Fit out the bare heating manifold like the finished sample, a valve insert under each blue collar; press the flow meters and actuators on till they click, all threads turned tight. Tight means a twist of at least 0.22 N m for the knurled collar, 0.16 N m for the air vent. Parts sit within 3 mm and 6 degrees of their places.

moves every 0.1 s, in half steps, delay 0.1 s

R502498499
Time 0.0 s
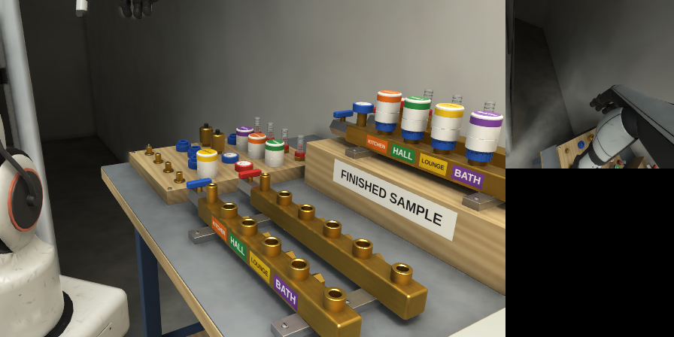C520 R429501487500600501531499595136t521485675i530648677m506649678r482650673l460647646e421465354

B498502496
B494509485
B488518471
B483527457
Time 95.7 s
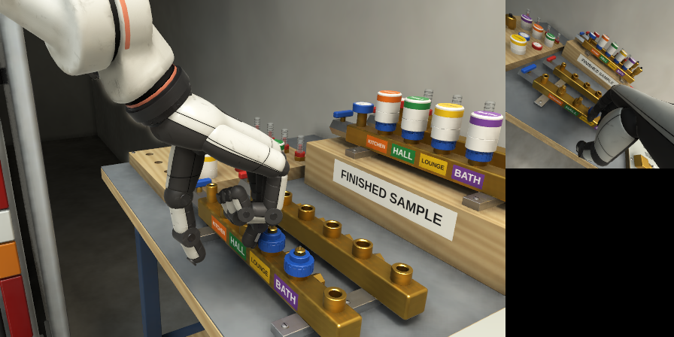C520 R494566371501600500587500549031t521528676i522599677m509562605r486557594l470555585e373464361

R544500535i500504500
R548500496
R542498462
R523498438i499501500
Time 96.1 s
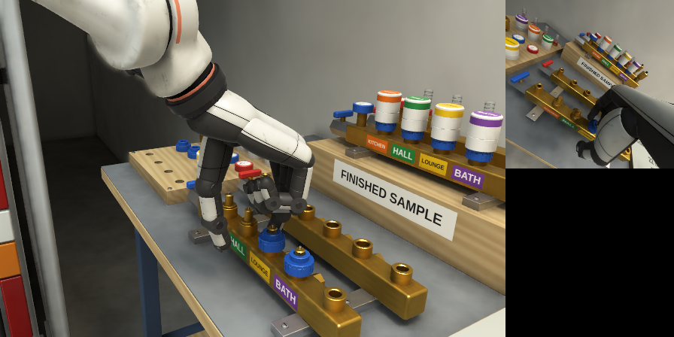C520 R504566374499600500587501550036t521528676i523608678m509562606r486557594l470555585e382464361

R503500427
R476500437i499492499
R455500463i500491499
R448498502i500496500
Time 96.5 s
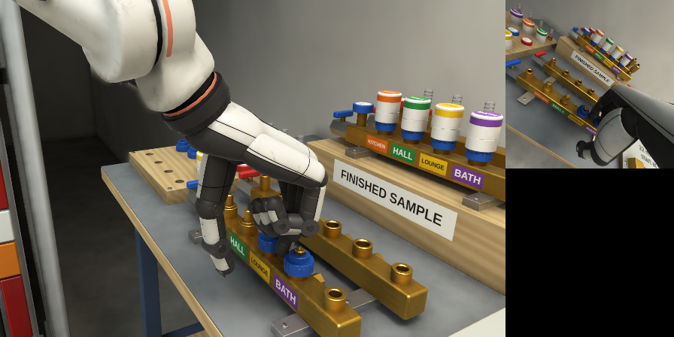C520 R501566362500600501587500550034t521528676i521604677m509562605r486557594l470555585e380464360

R453498534i500500501
R473498560
R497500573i500503500
R523502562i500505500
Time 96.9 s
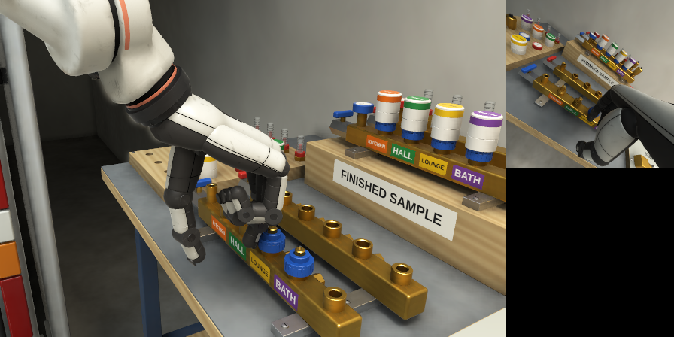C520 R494566372500600500587500549032t521528676i522601678m509562605r486557594l470555585e373464361

R544500535
R548500496
R543500463
R525500437i500499500
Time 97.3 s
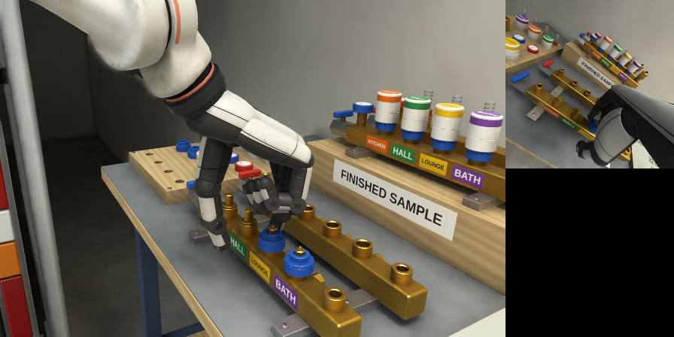C520 R503566375499600500587501550035t521528676i522607678m509562606r486557594l470555585e380464361

R505498426
R477498435i500492499
R455498463i500491499
R448498502i500497500
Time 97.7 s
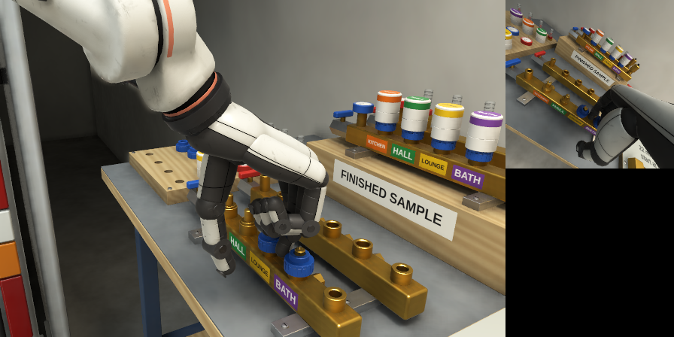C520 R502566362500600501587500550034t521528676i522605678m509562606r486557594l470555585e383464360

R452498536i500501500
R471500561
R497500573
R525502561i500505501
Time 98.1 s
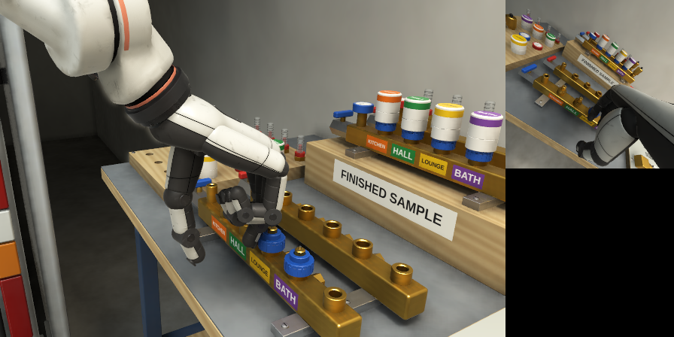C520 R494566370501600500587499549032t521528676i522600677m509562605r486557594l470555585e373464361

R544500535t500502500i499502501
R549500498t500506500i500495500m500500499r500500499l500500499
R547498470t500502500i500498500m499500500r500501500l501500500
R536498475t500501500i500498500m499500500r500501500
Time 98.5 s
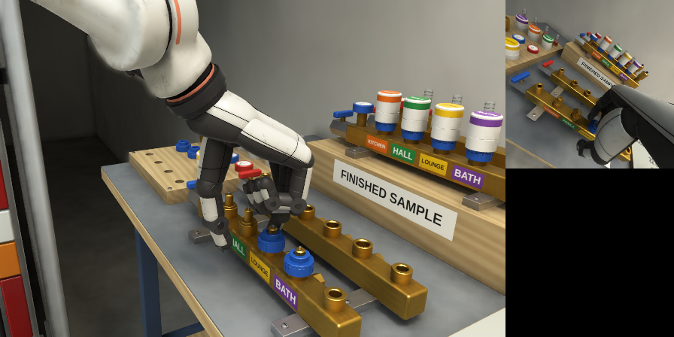C520 R503566376499600500587501550030t522531676i522604678m509562605r486557593l470555584e380464361

R525498490t500507499i500489498m500500498r500500498l500501498
R516498501t501517497i501480496m501500495r500500496l500500496
R511498505t502526493i503473493m501500495r500500496l501500496
R504498502499502498500t502522494i503476493m500500495r500500496l501501496
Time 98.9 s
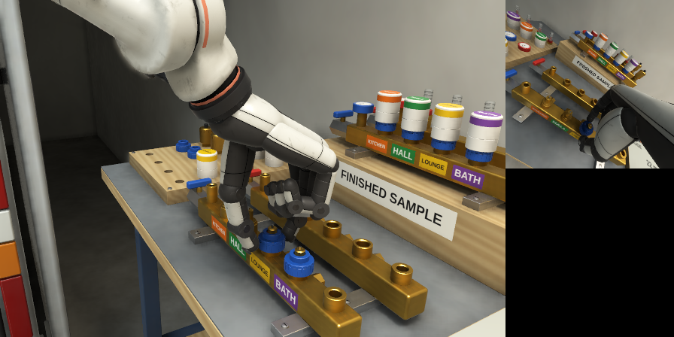C520 R508566374499600500587500550015t522542675i522595677m509562601r486557591l470556582e386465360

R500496500499504498500t502524493i503475493m500500496r500500496l501501496
R500496500502504499500m500500496r500501496
R500498500502506499500t501526492i503475492m500500496r500501496l500501497
R500498500500510500500t502527492i504474492m500500496r499501496l500501497
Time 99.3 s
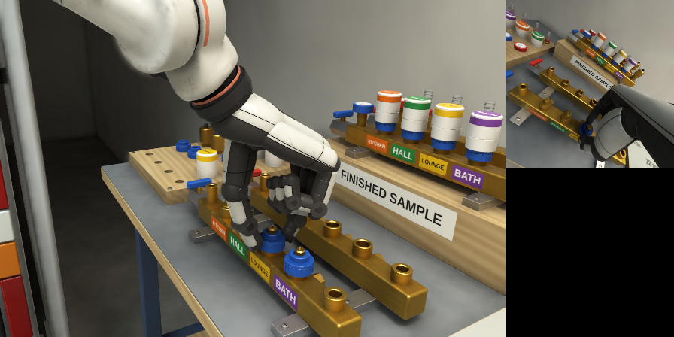C520 R509566374500600500588500547014t522542675i522592677m509562596r486558586l470557577e386465361

R498498501500516500500t501525493i503477493m500500496r499501496l500501497
R499498498500526500500t502528491i504474491m500501497r499501497l500501497
R499500498497534499500m500501497r500502498l500501498
R498500501497536499500t504527491m500502498r500502498
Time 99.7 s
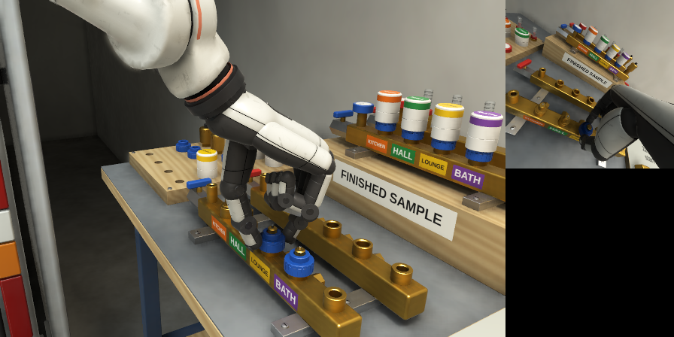C520 R509566374499600501594500533013t520542675i523592677m509562591r486559581l469559573e384465361

R498498501499536498500l500501499
R499500498500538500500
R499500498498538501500t508520494i501481494m500501499r499502499
R499500498498538501500t508513497i500488497m500501498r499502498l500500499
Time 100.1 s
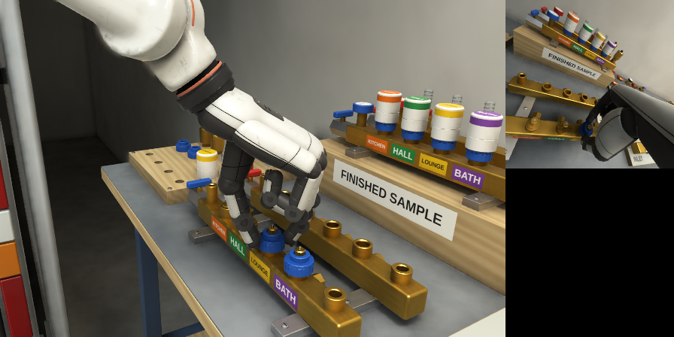C520 R509566374500600501600500506013t517543675i523591677m509564589r486560580l469560572e380464362

R497500499497538499500t508510498i500491498m500500499
R497500499497538499500t508514497i501488497r500500499l501500500
R499500498498540501500t507517496i502485496m500500501r500500501
R499500498498538501500t507520495i502481495m500500501
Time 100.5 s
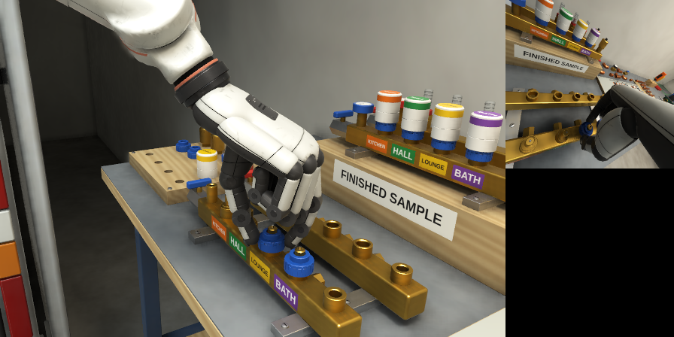C520 R508566375500600500598500479015t519542675i522592677m509564588r485562578l468560571e380464362

R499500498500538500500t508523493i503478493
R499500498500540500500t509526492i503476492
R499500498498538501500t510528491i503474491
R498498501497528499500
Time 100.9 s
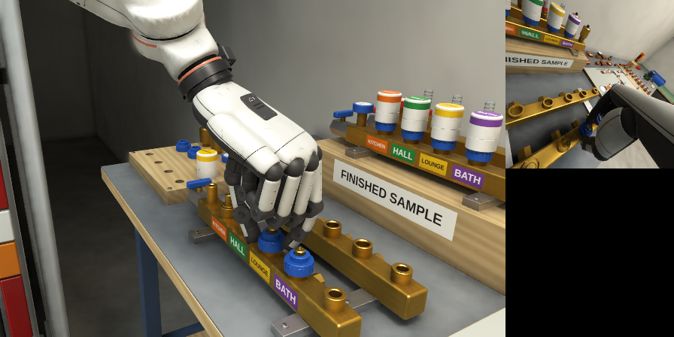C520 R508566374500600501588500453014t518542675i523592677m509564589r485562579l469560572e382464364

R498498501497520499500
R502498503500514500500i504476492
R503498505500512500500
R503498505500512500500
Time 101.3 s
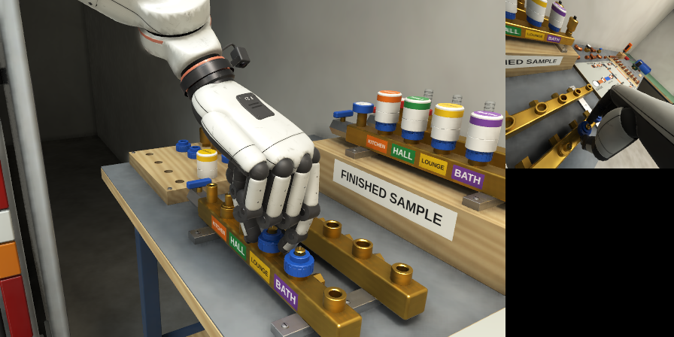C520 R508566374500600500581500441013t518543675i522590677m509564589r485562579l469560572e385465365

R503498505500512500500t512527491
hold
hold
R500500500
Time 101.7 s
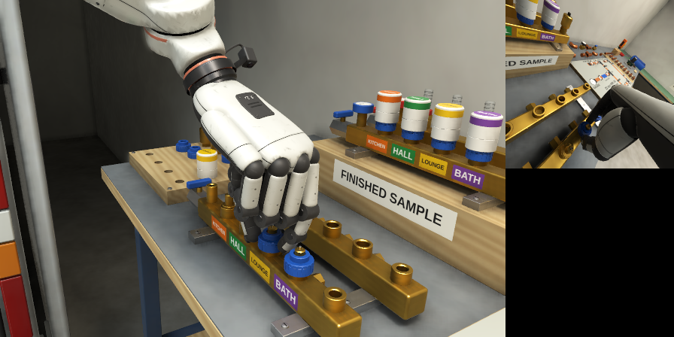C520 R508566374500600500577499436013t517543675i522590677m509564589r485562579l469560572e386465365

Rt514528491
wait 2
R500500500500500500500
Rt514528490i503478492
hold
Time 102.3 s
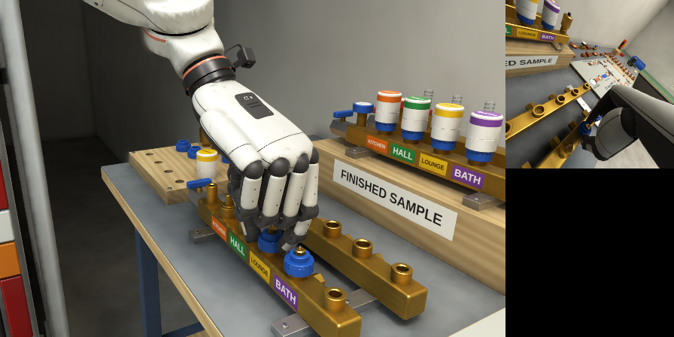C520 R508566374501600499577499437013t518543675i522590677m509564589r485562579l469560572e386465365

hold
Rt513526491i502479493
Rt506513497i501490497
Rt499500500i501500500r501500500l499500500
Rt499499500i500501500
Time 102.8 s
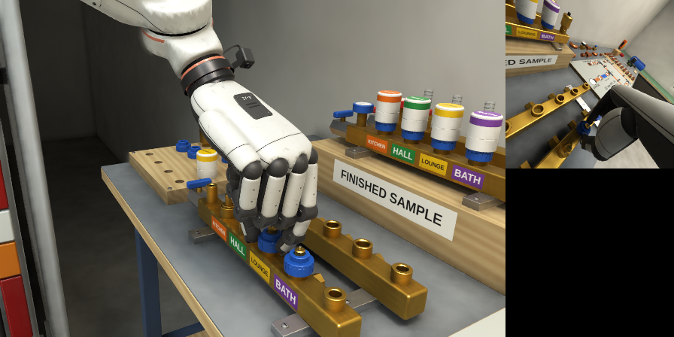C520 R508566373501600499577499436014t519542676i522591677m509564589r486562579l468560572e386465365

Rt500499500i501502500
Rt501499500i500502500
Rt501497500i500503500r499500500l501500500
Rt503492501i500506501m500498507r499500504l502498503
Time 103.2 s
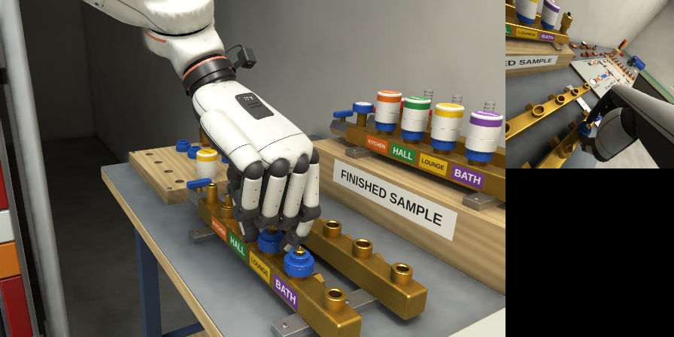C520 R508566374501600500577499436018t517540676i522593677m509564589r486562579l468560572e386465365

Rt504492501i500505501m500499508r500496508l502496505
Rt502495501i499503501m500500508r500498505l501498505
Rt501499500i499502500m499500508r500498507l501498508
R498488501m499499507r500499507
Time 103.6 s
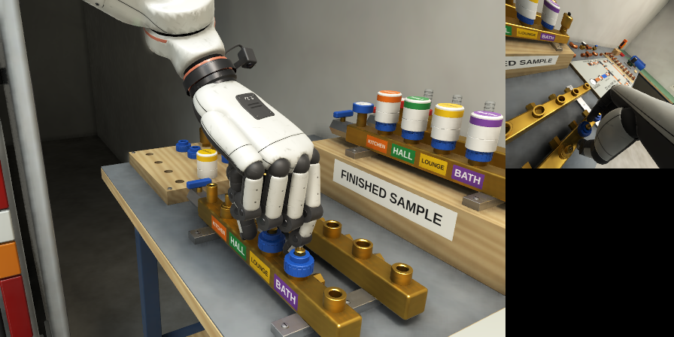C520 R508566374501600500577499436028t521532677i522599678m509563598r486559586l469557577e386465365

R501470504501502502500m500499505l501499505
R499454513m500500503
R493448529500498500500m500500502r500499502l500500502
R483452553500492500500
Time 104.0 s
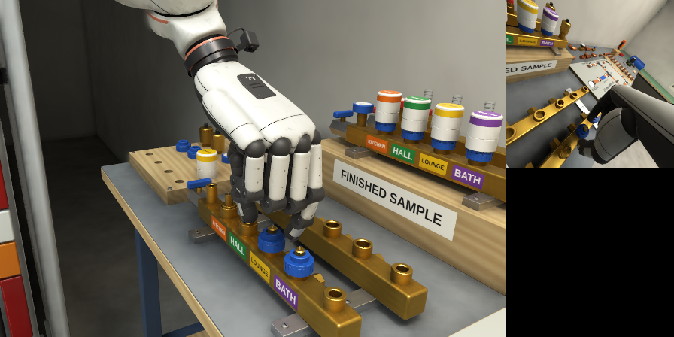C520 R508559376500600500577500436027t521533676i521601678m509562604r486558593l470555584e385465365

R473460577500490500500
R467474593500490500500
R467482600501488502500
R465490601501488502500
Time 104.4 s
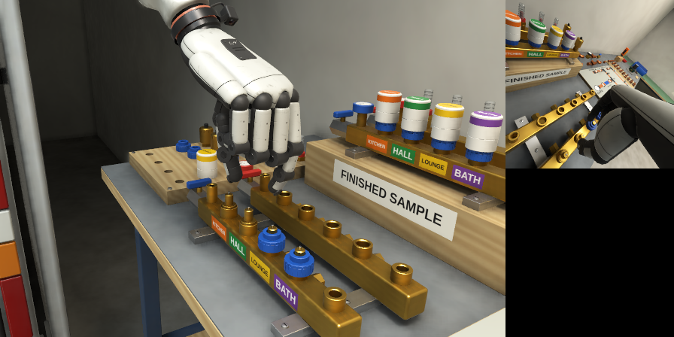C520 R501552396501600500582499442027t521533676i521601678m509561605r486557594l469555585e381464366

R465494601501488502500
R465496601501488502500
R465498601501488502500
R466500603503488501500
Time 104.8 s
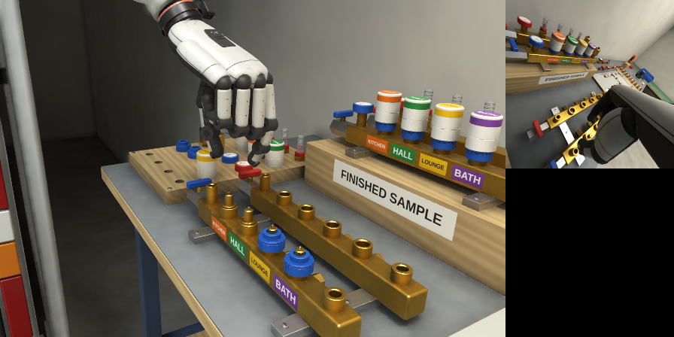C520 R495550415501600499586499448027t521533676i521601678m509561605r486557594l469555585e382465368

R466502603503488501500
R465500601502488503500
R465500601502488503500
R467500600503488501500
